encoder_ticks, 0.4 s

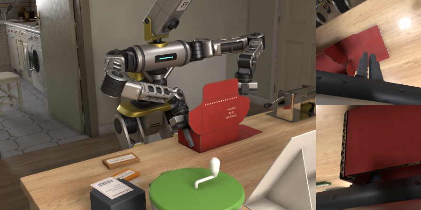R joints 85 33 -111 122 37 -77 102, 431 -92 798, 58 1 -82, -2 100 0, 9. L joints 104 58 -108 118 95 -80 21, 381 225 875, -1 -3 -100, 61 80 -3, 5. Torso joints 338. Base. Camera 1569 -971 1397, -81 51 -29, 54 84 -3
3012,2419,782,3441,2464,1170,3211,9,3229,2709,817,3395,3127,1143,2291,5,338,0,0,2048

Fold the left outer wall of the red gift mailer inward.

2997,2414,771,3428,2437,1180,3221,0,3211,2766,791,3378,3098,1168,2417,8,336,0,0,2048
